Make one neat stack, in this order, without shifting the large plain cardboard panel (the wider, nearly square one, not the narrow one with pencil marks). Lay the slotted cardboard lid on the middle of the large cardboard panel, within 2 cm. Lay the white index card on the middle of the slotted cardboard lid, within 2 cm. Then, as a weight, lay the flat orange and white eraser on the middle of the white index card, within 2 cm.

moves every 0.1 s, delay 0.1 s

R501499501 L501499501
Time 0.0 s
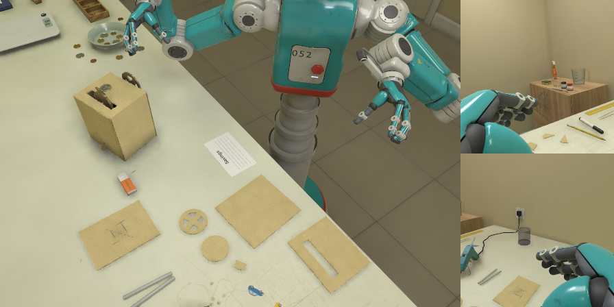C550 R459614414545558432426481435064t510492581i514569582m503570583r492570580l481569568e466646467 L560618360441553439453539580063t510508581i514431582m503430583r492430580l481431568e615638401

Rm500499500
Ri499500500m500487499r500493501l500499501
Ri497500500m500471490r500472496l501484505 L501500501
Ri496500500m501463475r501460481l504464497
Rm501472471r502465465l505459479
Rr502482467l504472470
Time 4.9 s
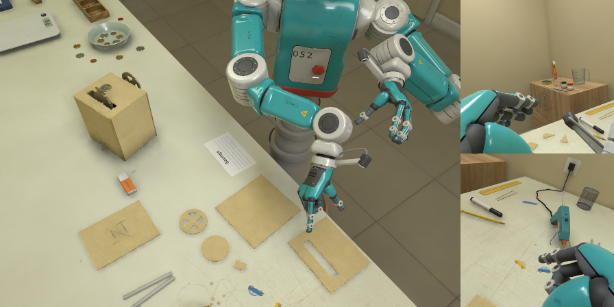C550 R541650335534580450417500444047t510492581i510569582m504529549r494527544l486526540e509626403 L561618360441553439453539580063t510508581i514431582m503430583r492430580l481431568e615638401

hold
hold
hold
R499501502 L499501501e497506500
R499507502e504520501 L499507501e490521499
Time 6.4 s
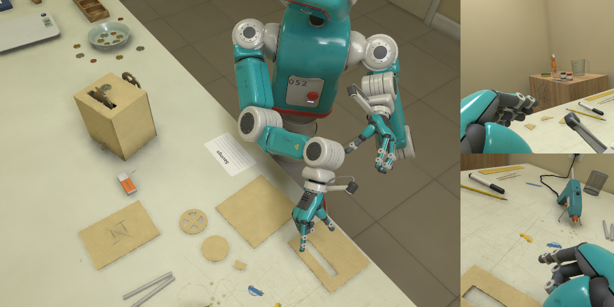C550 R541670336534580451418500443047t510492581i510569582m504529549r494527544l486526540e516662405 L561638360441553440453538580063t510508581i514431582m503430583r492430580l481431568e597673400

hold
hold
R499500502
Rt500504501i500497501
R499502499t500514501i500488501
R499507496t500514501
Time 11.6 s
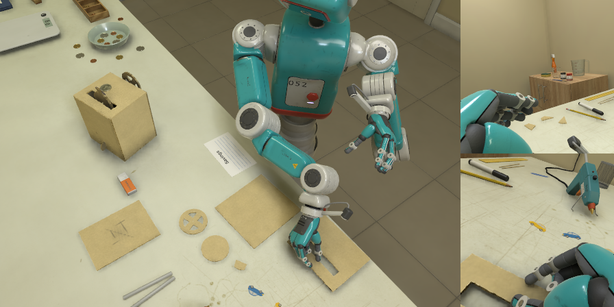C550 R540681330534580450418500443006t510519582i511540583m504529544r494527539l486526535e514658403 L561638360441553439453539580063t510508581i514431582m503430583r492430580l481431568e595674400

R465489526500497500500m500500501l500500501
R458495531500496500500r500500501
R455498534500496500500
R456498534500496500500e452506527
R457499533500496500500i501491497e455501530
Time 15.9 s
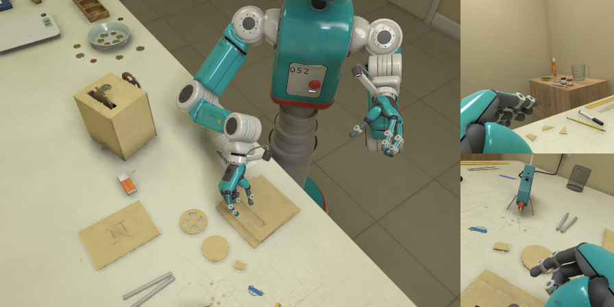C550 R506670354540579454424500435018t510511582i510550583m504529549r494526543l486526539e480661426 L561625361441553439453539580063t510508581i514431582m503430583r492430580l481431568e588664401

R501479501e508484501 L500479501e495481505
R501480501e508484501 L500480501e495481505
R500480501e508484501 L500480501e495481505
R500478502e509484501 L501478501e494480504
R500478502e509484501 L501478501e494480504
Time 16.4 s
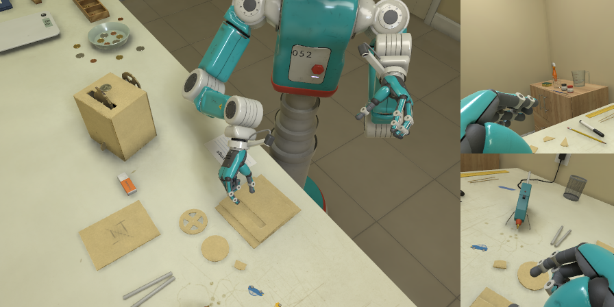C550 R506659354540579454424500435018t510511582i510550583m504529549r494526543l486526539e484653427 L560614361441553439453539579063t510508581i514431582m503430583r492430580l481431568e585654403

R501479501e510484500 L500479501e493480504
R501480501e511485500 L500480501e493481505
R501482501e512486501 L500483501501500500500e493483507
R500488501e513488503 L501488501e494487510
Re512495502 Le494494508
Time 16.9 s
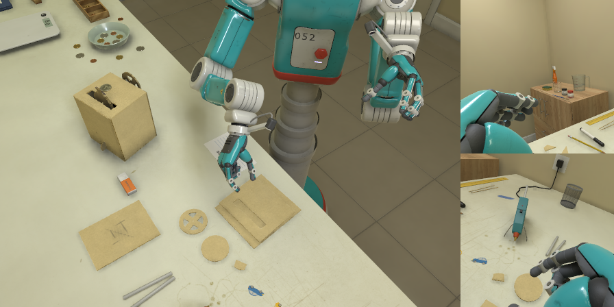C550 R506649354540579454424500435018t510511582i510550583m504529549r494526543l486526539e489645428 L560604360441553439453539579063t510508581i514431582m503430583r492430580l481431568e582644405

hold
hold
hold
R501498501
hold
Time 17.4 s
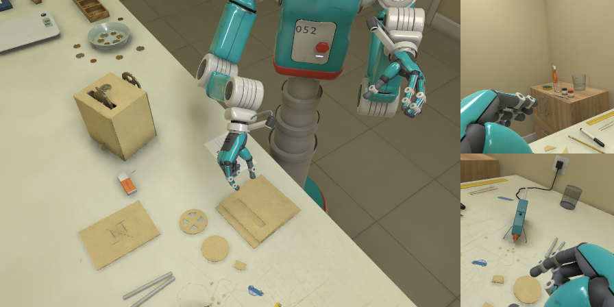C550 R506648354539580454424500435018t510511582i510550583m504529549r494526543l486526539e492644429 L561603360441553440453539580063t510508581i514431582m503430583r492430580l481431568e580643408

R500500504499498502500
R497502509497496506500
R494505515495493510500
R492507519493491512500
R490508521493490514500
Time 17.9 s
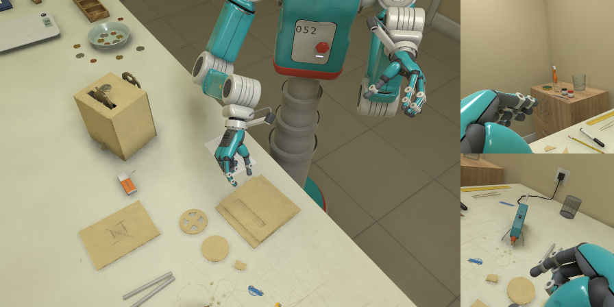C550 R504649358535581452429489430018t510511582i510550583m504529549r494526543l486526539e489645433 L561603360441553440453539580063t510508581i514431582m503430583r492430580l481431568e580643407

R490508522492490515500
R491509522492490515500
R491509521492490515500
R490510521492490514500
R490511521492489514500
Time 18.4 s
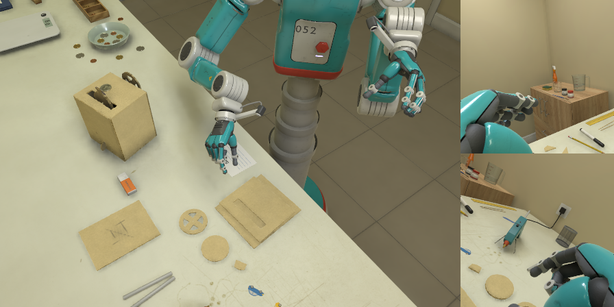C550 R498654369523581446449462422018t510511582i510550583m504529549r494526543l486526539e480646448 L560603360441553439453539580063t510508581i514431582m503430583r492430580l481431568e580643407

R490513522492490515500
R491516522492490515500
R491518521492490515500
R491520521492490515500
R491522521492490514500
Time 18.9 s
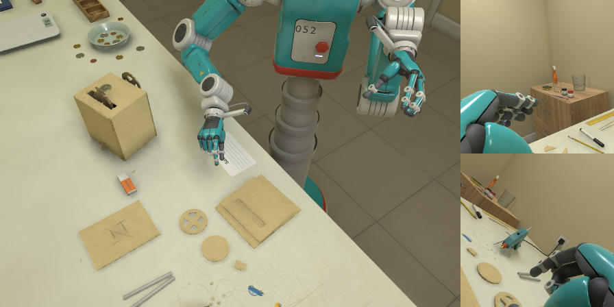C550 R493662379512577438477441422018t510511582i510550583m504529549r494526543l486526539e475644464 L560603360441553439453539580063t510508581i514431582m503430583r492430580l481431568e580643407

R491524521492489514500
R492523520493490514500
R493520518494492512500
R496514512496495508500
R499506506
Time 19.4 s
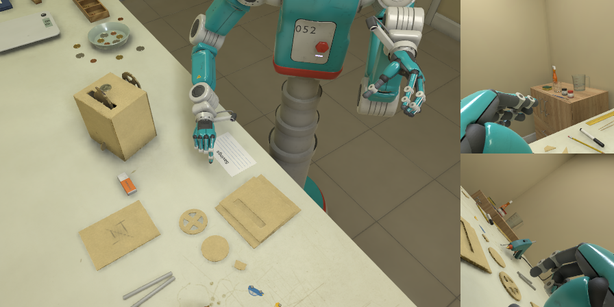C550 R488674389506571430504430429018t510511582i510550583m504529549r494526543l486526539e484647476 L560603360441553439453539580063t510508581i514431582m503430583r492430580l481431568e580643407

hold
hold
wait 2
R501499500500499500500
hold
hold
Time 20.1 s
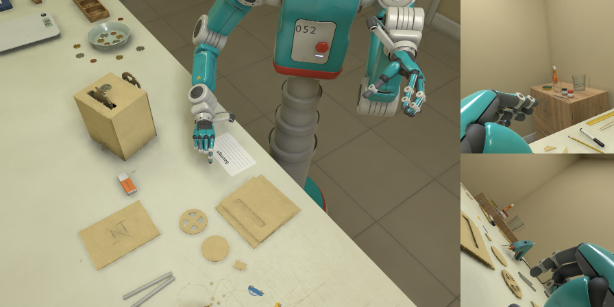C550 R488675389506571430506430429018t510511582i510550583m504529549r494526543l486526539e486648477 L560603360441553439453539580063t510508581i514431582m503430583r492430580l481431568e580643407

hold
Ri500501500m500500501
Rt500496501i501506501m499500508
R501499501t500489501i503513501m499507522
Rt500484500i504516500m499527531
Rt500485498i504514498m500537525
Rt500490498i503508498m501531513
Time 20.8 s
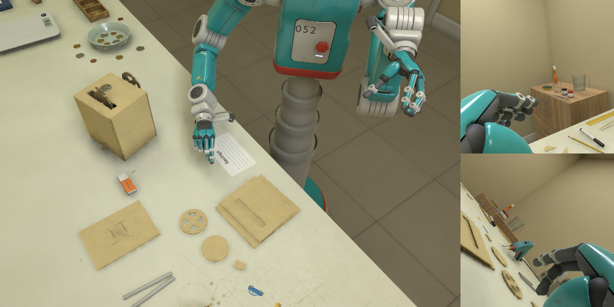C550 R488675389506571430506430429044t510499583i513565583m503542576r494526543l486526539e486648477 L560603360441553439453539580063t510508581i514431582m503430583r492430580l481431568e580643407

Ri502503499m501520503
hold
Rm500505500
R501500501
R501503501
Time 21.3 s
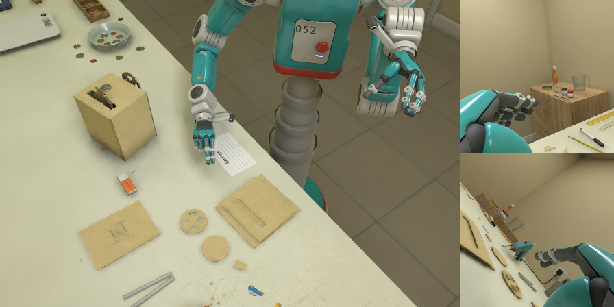C550 R488675389506571430506430429064t510492581i515568583m504569583r494526543l486526539e486648477 L560603360441553439453539580063t510508581i514431582m503430583r492430580l481431568e580643407

R501505501
R501505501
R501505501
R501504501
R501499501
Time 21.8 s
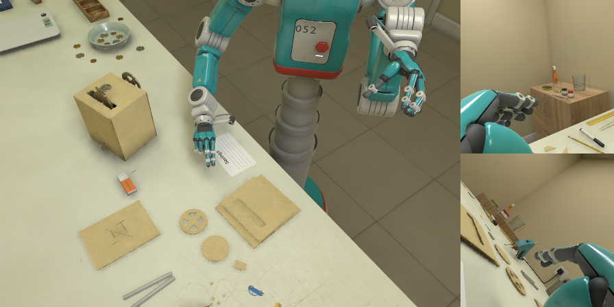C550 R488677389506571430506430429064t509493581i515568583m504570583r494526543l486526539e488649476 L560603361441553439453539580063t510508581i514431582m503430583r492430580l481431568e580643407

hold
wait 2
R501499501
hold
hold
R503501502
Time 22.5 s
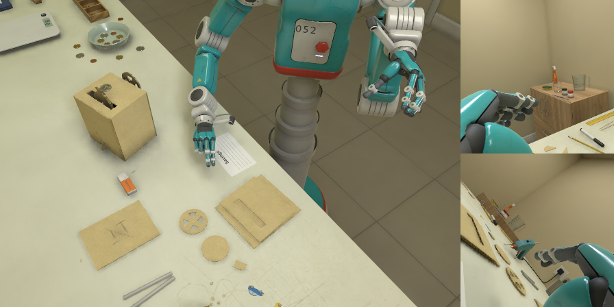C550 R488677389506571430506430429064t510492581i515568583m504570583r494526543l486526539e488649476 L560603360441553439453539580063t510508581i514431582m503430583r492430580l481431568e580643407

R505502504
R511502508
R517501511t503497500
R521500514
R521500515t504494499
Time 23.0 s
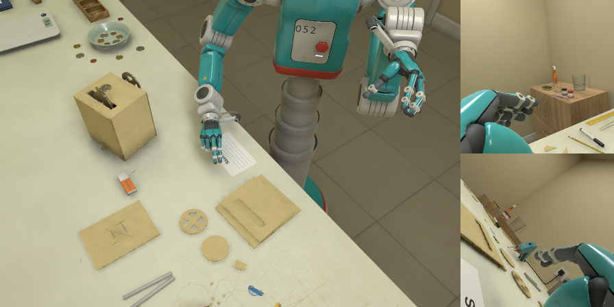C550 R492677392506571430507430429063t508496582i515568583m504570583r494526543l486526539e490650479 L560603360441553439453539580063t510508581i514431582m503430583r492430580l481431568e580643407

R521500515
R521501514t504494498
R518501512t504493498
R514500510
R508500506t504491498
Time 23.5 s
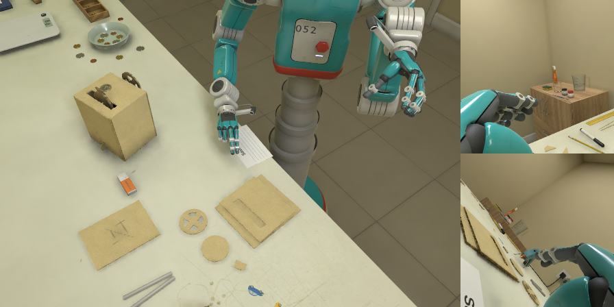C550 R502677399506571430507430429064t509495582i515569582m504570583r494526543l486526539e498649486 L560603360441553439453539580063t510508581i514431582m503430583r492430580l481431568e580643407

R504501503
Rt504492497
hold
Rt504491497
R500500500t501509501i500491501m500489500
R497500498t501512501i500489501m500488500
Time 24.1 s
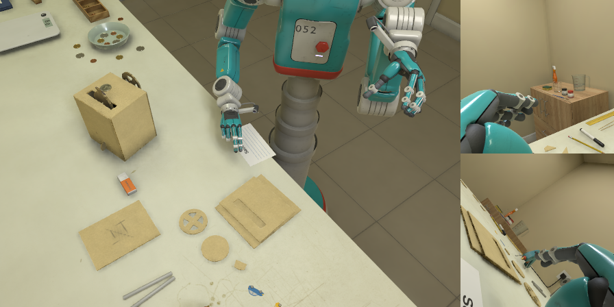C550 R503677400506571430507430429064t510494582i515569582m504570583r494526543l486526539e500649487 L560603360441553439453539580063t510508581i514431582m503430583r492430580l481431568e580643407

R495496498t500513501i500491500m500489500
R497489500t499510499i500495498m500489499
R503487511495500499500t499508500i500495499m500488500
R509494530489500499500t500507500i500490500m500489500
R513502546484500499500t500505500i500490500m500495500
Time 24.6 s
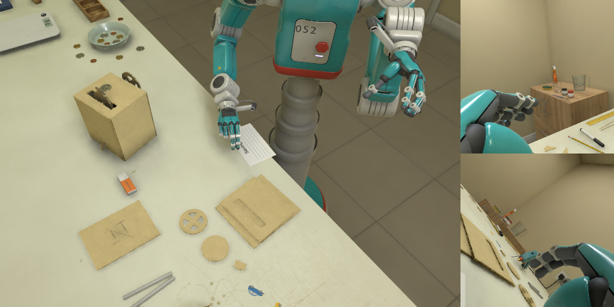C550 R502674400507569428506428431035t510509582i515556583m504552583r494526543l486526539e499648488 L560603360441553439453539580063t510508581i514431582m503430583r492430580l481431568e580643407

R515506554482500499500t500505500i500495500m500497500e548486519
R515507554481500498500t500504499i500498499m500497499e525485514
R513508552480501498500t501509498i500496499m500495499r500501499l501500499e506489510
R510515543480501498500t500501500i500498500m500499500r500500501l501500501e494501500
R507526528482501498500m500501500r500500501e485518483
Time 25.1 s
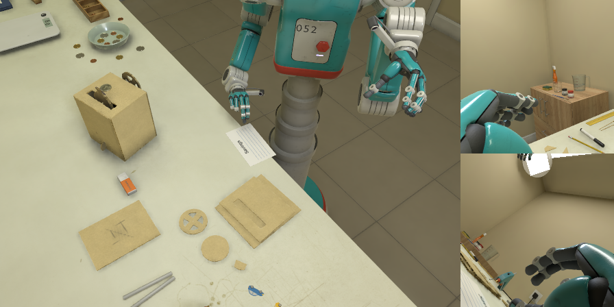C550 R509676426508544410504410456019t510517582i515546582m504544582r494526543l486526539e518641498 L561603360441553439453539580063t510508581i514431582m503430583r492430580l481431568e580642408

R504528509486500499500l500500501e483525472
R502518491492500500500e486520474
R502508481e490513482
R502502481499499500500e492507489
R501500486e493505493
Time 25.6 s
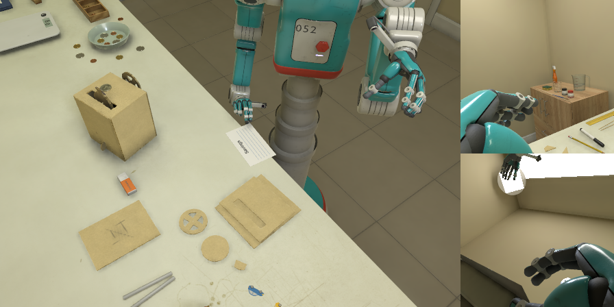C550 R511685428507524403502403476019t510516582i515545583m504545582r494526544l486526539e512650488 L560603360441553440453539580063t510508581i514431582m503430583r492430580l481431568e580643408

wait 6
R500500501
hold
hold
Rt500506500i500495500m500496501
hold
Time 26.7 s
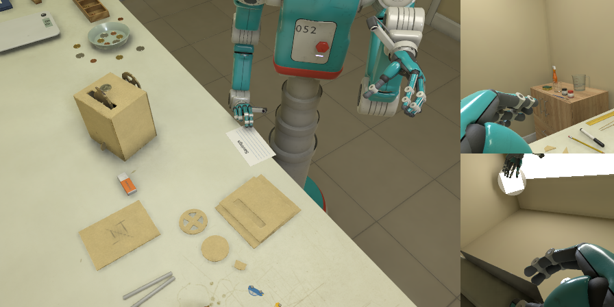C550 R511685425508524403502403476019t510516582i515545583m504545582r494526544l486526539e510651487 L561603360441553439453539580063t510508581i514431582m503430583r492430580l481431568e580643407

Rt500506500i500494500m500495500
Rt500506500i500494500m500494500
Rt500506500i500494500m500494500
Rt500506500i500494500m500494500
Rt500505499i500495499m500494499
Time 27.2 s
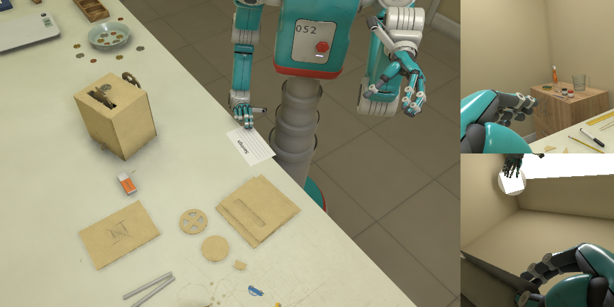C550 R511685424508524403502403476003t510524583i516537583m504538583r494526544l486526539e510651487 L561603360441553439453539580063t510508581i514431582m503430583r492430580l481431568e580643407

Rt501507498m500497499r500500499
Rt501507497i499497498m500497498r500500498l500500499
Rl500500498
Ri499496499r500500498
hold
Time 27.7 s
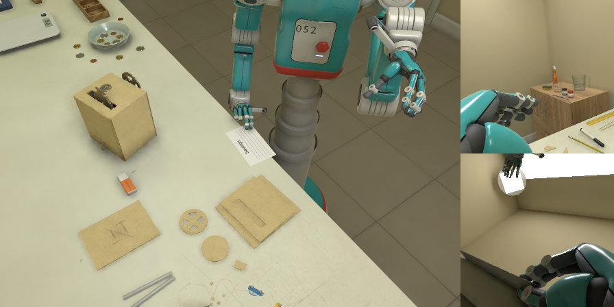C550 R511685424508524403502403476000t510528582i516535583m504535583r494526542l486526539e510651487 L561603360441553439453539580063t510508581i514431582m503430583r492430580l481431568e580643407

R500496499r500500499l500501499
R499488497501500500500e493494508
R498479494501499500500e489490514
R497471492502498500500
R496467488502498501500
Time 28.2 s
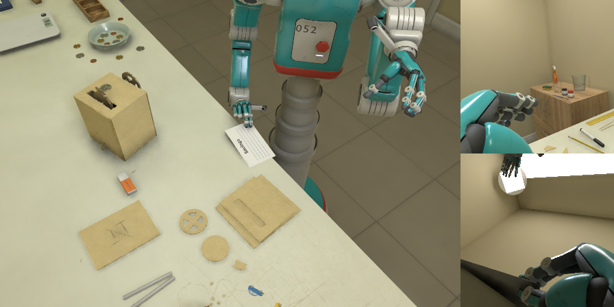C550 R511681423508525404502403475000t510527582i516534583m504535583r494526541l486526537e508649490 L561603360441553439453539580063t510508581i514431582m503430583r492430580l481431568e580643408

R497467483502498501500
R498472475503498501500
R500481466503497500500
R502488459504496500500
R503493456504496501500
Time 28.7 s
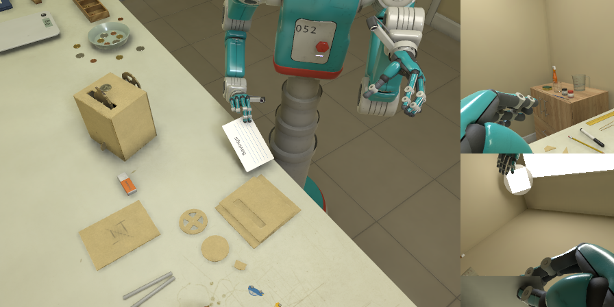C550 R509667412512530405504405470000t510528582i516534583m504535583r494526541l486527537e503646493 L561603360441553439453539580063t510508581i514431582m503430583r492430580l481431568e580643407

R504495455504496501500
R504496455504496501500
R504496455505496501500
R504495455505497501500
R504495458504497501500
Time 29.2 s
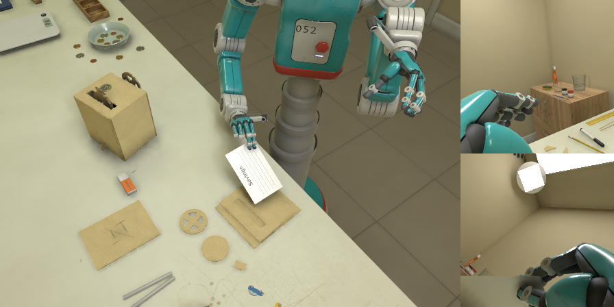C550 R511665388519538409508407463000t510528582i516534583m504535583r494526541l486527537e498654476 L561603360441553439453539580063t510508581i514431582m503430583r492430580l481431568e580643407

R503496465503497501500
R502497475502498501500
R501498489501499500500
hold
hold
